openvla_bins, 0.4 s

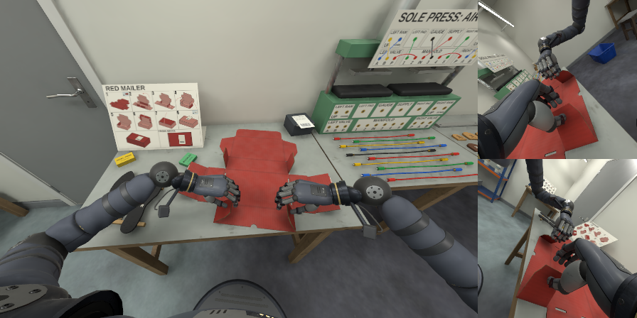R 150 156 503, -42 57 71, -89 -43 -18, 36, tips 15 20 124, 21 71 125, 4 71 125, -12 72 122, -28 74 109. L -31 149 526, 42 64 65, -91 28 32, 22, tips 15 -29 124, 21 -66 125, 4 -65 126, -12 -66 122, -28 -68 109. Base. Head 6 46. Camera 543, 0 -70 -72

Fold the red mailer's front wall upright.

155 118 117 127 133 131 116 128 127 128 128 131 128 128 131 128 128 131 128 128 131 128 89 120 126 137 121 136 61 128 128 128 128 128 128 128 128 128 128 128 128 128 128 128 128 128 128 128 128
